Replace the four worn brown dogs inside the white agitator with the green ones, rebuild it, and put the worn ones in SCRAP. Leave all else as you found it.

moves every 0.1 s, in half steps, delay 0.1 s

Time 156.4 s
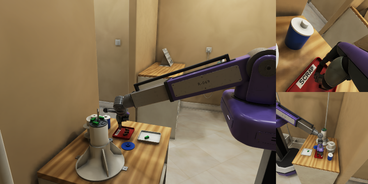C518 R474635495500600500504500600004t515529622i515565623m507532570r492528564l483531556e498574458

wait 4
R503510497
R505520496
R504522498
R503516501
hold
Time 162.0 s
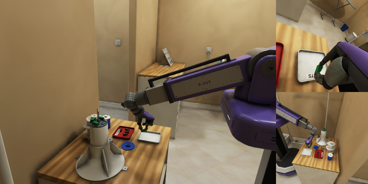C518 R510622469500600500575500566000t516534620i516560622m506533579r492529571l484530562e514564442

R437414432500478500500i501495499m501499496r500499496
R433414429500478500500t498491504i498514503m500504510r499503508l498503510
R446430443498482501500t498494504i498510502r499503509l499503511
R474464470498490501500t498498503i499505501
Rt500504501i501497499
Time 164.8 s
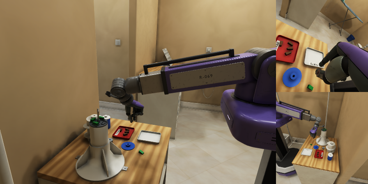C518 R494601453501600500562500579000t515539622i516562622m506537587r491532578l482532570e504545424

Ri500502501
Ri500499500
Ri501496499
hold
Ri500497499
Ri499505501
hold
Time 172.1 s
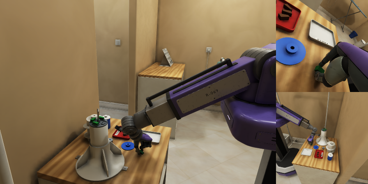C518 R506641442500600500562500578000t515534623i516561622m506536587r491532578l482532570e513578416

Rt500504498i499505501
Rt501508497i500499500m500499497r500499497l501500498
Rt501512495i501491498m500498496r500499496l501499496
Rm500498496r500499496l502499496
Rt501509497i502491498m500498496r500499496l502499496
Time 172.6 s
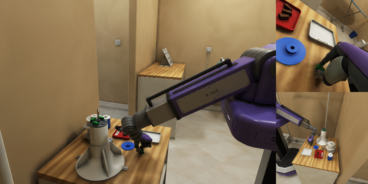C518 R506641442500600500562500578000t515539621i516563622m506536585r491531576l482532568e513578416

Ri501491498m500498496r500499496l502500496
Rm500498496r500499496l501499496
Rm500499496r500499496l500499496
R501496502m500499496r500499496l500499496
R497480503500498500500m500499496r500499496
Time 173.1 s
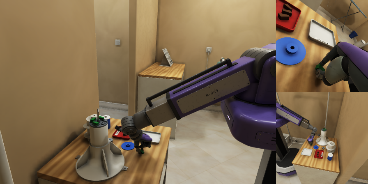C518 R506641442500600500562500578000t515539621i516563622m506533580r492530571l484530561e513578416

R491462510500496500500m501499496r500499496l500501498
R469456534500484500500t501509497m501499496r500500496
R446462561500472500500m500499496r500500496l500501499
R433470585500462500500m500499496
R430476599501454502500
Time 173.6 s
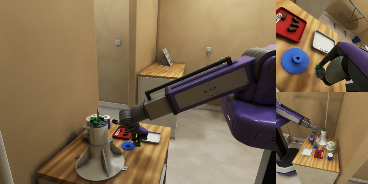C518 R497632451500600499550500587000t515539621i516563622m507532574r492529566l483531557e508570424

R438482606501448502500m500500497r500500497
R450488614501444502500
R469494612503442501500
R487498609503442503500
R506500598502442504500
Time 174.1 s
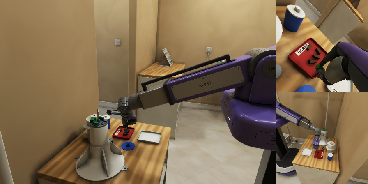C518 R484629479501600499504501600000t515539621i516563622m507532570r492529564l483531556e509568446

R522500589501442502500
R540500574503442501500
R555502565502440504500
R570506550501442502500
R582512536501442502500
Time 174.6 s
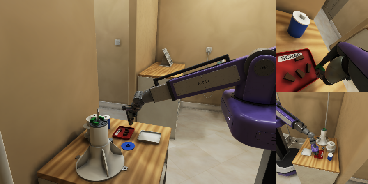C518 R491629498500600499457501590000t515539621i516563622m507532570r492529564l483531556e525568463

R590516519501444502500
R595518506503448501500
R589520493502454499500
R579520485500460500500
R555520486500472500500
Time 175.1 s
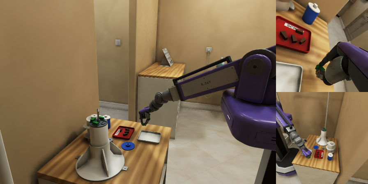C518 R516634502500600500418500557000t515539621i516563622m507532570r492529564l483531556e557572473

R533522490500482500500
R515524493
R505524498
R502516499
hold
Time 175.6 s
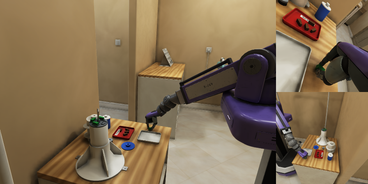C518 R523640500500600500412500548000t515539621i516563622m507532570r492529564l483531556e561576474

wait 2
Rt501505498i501495499r500500499
Rt500501500i500499500r500500499
Rt500499500i500501500r499500500l500500499
Rr499500500l500500499
Rt500499500i500501500r500500499l500500501
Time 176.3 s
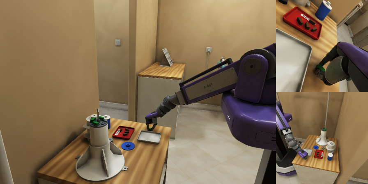C518 R523641500500600500412500548000t515538622i515565623m507532570r492528564l483531556e561577474

Rt500499500r501500500l500500501
Rt500497500i500503500
Ri500502500
Rt500495500i500502500m500502505r499500503l500501504
Rt500493500i500502500m500501507r499501509l500500506
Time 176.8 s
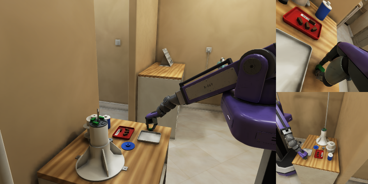C518 R523641500500600500412500548000t515536622i516567623m507532570r492528564l482531556e561577474

Rm499502512l500500509
Ri499500500m499502509r500501505l500500505
R498494501498500501500t500500501i499499500m499503509r500502506l500501508
R497482503495500502500i500497500m500502505
R498474505488500508500t501504499
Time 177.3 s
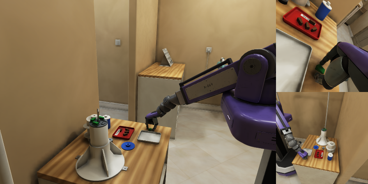C518 R522640500500600499412500548007t515529622i515568623m506535584r492530574l482531566e561576474

R502478505475500513500t500501500i500499500
R504484505464500518500i500499500
R505486506460500522500i500499500
R505486506461500522500
R505488506469500518500
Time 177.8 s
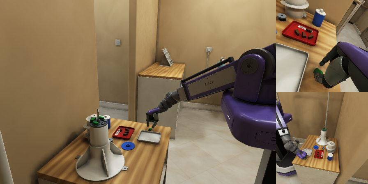C518 R522635501485595472412500548005t515530622i515566623m506536586r492531578l482532570e567576487

R504496505477500512500
R503510501486500508500
R500514500491500504500
R500508500
hold
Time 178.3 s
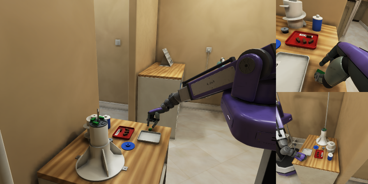C518 R523635501477588458412500548005t515530622i515565623m506536586r492531578l482532570e570580492

hold
hold
R496510500
R494522501
R496526502
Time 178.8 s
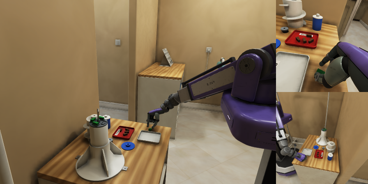C518 R522638501477588458412500548005t515530622i515565623m506536586r492531578l482532570e569582493

R498524501
R500514500
hold
R500502500t499499500
Rt499503500i500496500
Rt499505500i501495499
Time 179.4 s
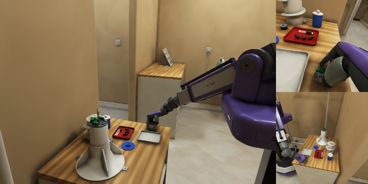C518 R522641501477588458412500548004t516531622i515565623m506536586r492531578l482532570e569585493

Ri501495499
Rt499505500
Rt498505500i499503501
Rt499503499i499505501
Rt499507497i500499500m500499497r500499497l501500499
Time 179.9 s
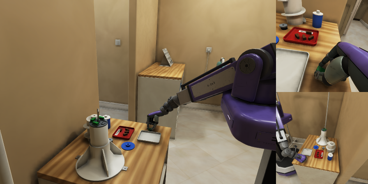C518 R522641501477588457412500548000t517535623i516563622m506536586r492531578l482532570e569585493

Rt499513495i501491498m500498496r500499496l501499496
Rm500498496r500499496l502499496
Rt500506498i501494499m500498496r500499496l502499496
Rt500504499i501495499m500498496r500499496l501499496
Rt499503499i500496499m500499496r500499496
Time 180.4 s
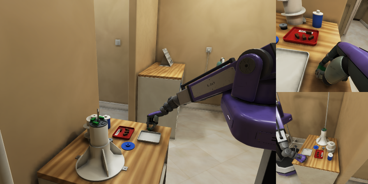C518 R522641501477588458412500548000t516539621i516563622m506534581r492530574l484531565e568585493

Rm500499497r500499496l500500499
R500490500m500500497r500500497l500501500
R500474500502500499500
R500466500509500496500t500503499m500500499
R500470500520500491500t501503499
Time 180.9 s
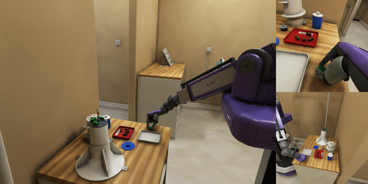C518 R522638501478588459412500548000t515538621i516563622m506533577r492529570l483531562e568583493

R502482499530500484500
R501492502539500478500
R501498502544500476500t501504499
R501500502546500475500t501506498i501495499r500500498
R502500499548500474500t501507498i501494499m500500498r500500497l501500500
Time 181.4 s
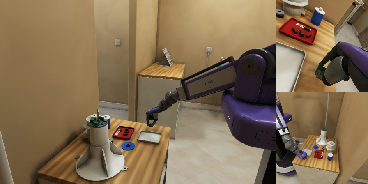C518 R523635503496600493412500548000t516538621i516563622m506533577r492529570l483531562e563573479

R500500500548500474500t501508498i501493499m500500497r500500496l501500498
R501500502546500475500t501508497i501491498m501499496r500499496l501500497
R501500502540500478500t501508497i501490498m501499496r500499496
R501502502535500480500m500500496r500500496l500500498
R501504502533500481500i501492498m500500497
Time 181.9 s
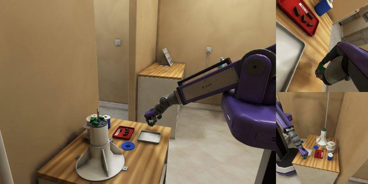C518 R524635505516595528412500548000t516539622i516563622m507532573r492529566l483531558e557573466

R501502502536500482500t500505498i500496499m500500499
R501502502536500482500m500500501l501500502
R502504504534500483500m500500503r499501500l501500503
R501506506532500484500t500503499i500496499m500500504r499501502l501500504
R500510504527500486500t501503499m500501504r499500502l500500504
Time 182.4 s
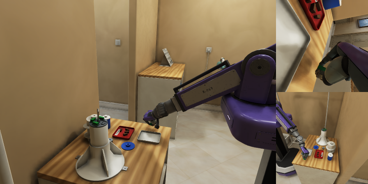C518 R524636506531576557412500548000t516539621i516563622m507533574r492530567l483531559e550580455

R501516502517500490500m500501503r500500502l500500504
R501522502m500501502
R501522502
R502514499500500500500
hold
